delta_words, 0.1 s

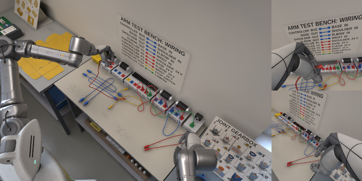R 204 935 399, -32 94 13, 37 0 93, 12, tips 15 31 134, 17 71 135, 7 47 80, -11 43 71. L -134 848 839, 37 91 -17, -42 1 -91, 0, tips 18 -41 122, 19 -62 123, 7 -49 68, -11 -46 60. Base. Camera 2058, 0 79 61, 100 0 0

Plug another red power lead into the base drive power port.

R right 0 tipaway 0 close 1t500500500i500500500m500500500r500499500 L right 1 up 53 near 3 tipnear 1 cw 8 tipright 1t504469483i507530478m500501501r500501501 B500500500
